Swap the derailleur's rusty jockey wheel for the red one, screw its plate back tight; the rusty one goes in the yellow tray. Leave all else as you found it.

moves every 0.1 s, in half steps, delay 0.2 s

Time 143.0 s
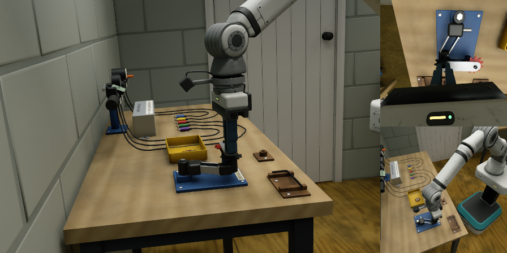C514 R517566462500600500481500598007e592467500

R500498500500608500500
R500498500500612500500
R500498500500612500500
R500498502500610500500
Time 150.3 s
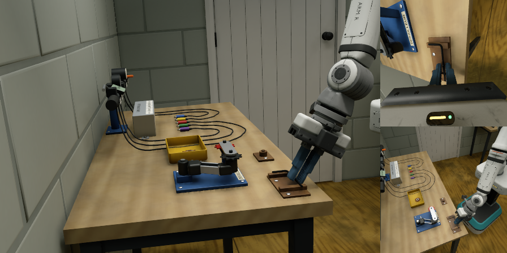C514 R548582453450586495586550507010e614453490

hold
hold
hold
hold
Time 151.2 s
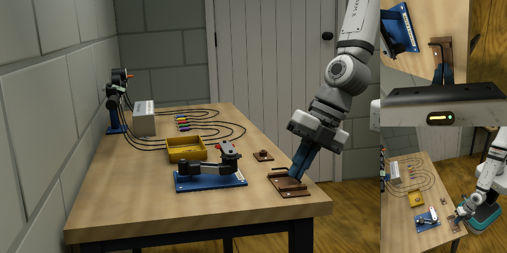C514 R547579453451587492587549502003e615451491

R460436509440540481500
R463456505454530485500
R477478505473518488500
R486486502483512490500
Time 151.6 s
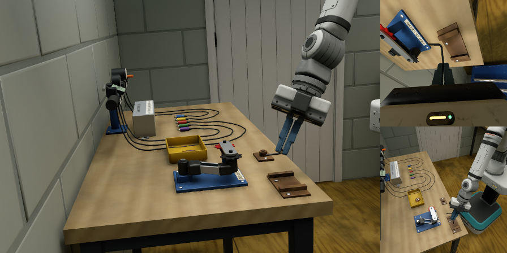C514 R541566454454584470586533461003e616444503

R486488502485510490500
R485488504485510490500
R487488504485510490500
R485488504483510492500
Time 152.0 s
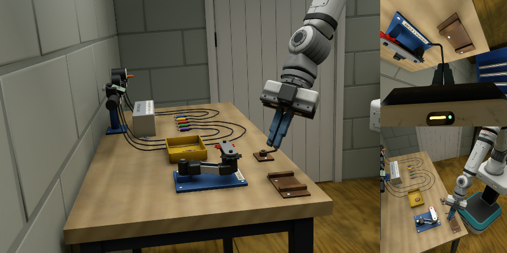C514 R537563455457582463584521450003e615443507

R479484507478516487500
R460478510462526472500
R445472514449534460500
R437472519444536452500
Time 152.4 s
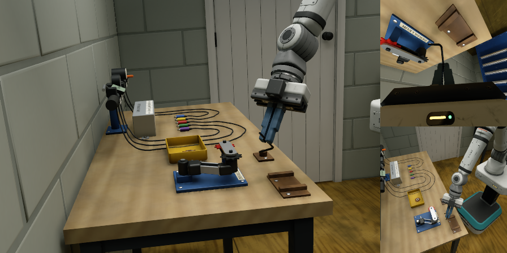C514 R533560456460580455579505439003e613444510

R437474519445532446500
R435478519448528442500
R434482521452524439500
R434488523457520435500
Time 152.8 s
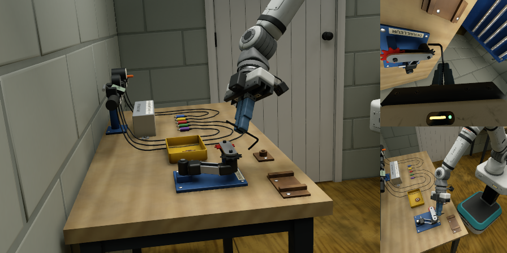C514 R520554460473569433555454430003e603448517

R436496521463514434500
R445508520472508439500
R460516514482504453500
R479516509490502472500
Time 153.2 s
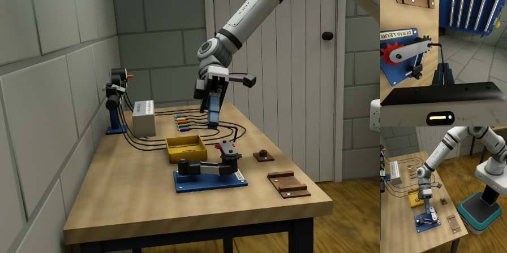C514 R506553465492554417515418445003e587463524

R492512503495500489500
R498504502498500498500
R500500500
hold
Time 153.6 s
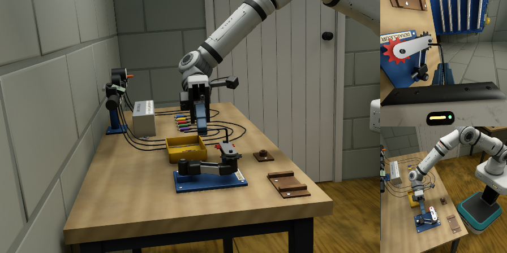C514 R502556466501549413500413451003e578474526

hold
R506504485500502500500
R510506471500504502500
R510508473
R504506486
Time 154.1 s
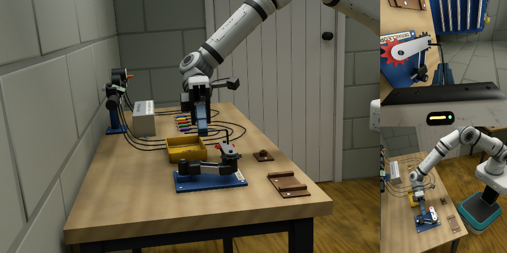C514 R503556464499549413499413451003e579474526

R499504494
R499502496
R501502496
R500504498
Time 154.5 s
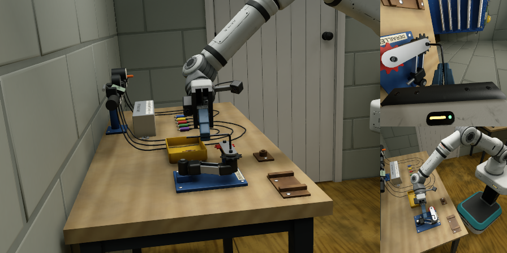C514 R503557461498549413500413451003e579474524

hold
R500502498
hold
R498502500
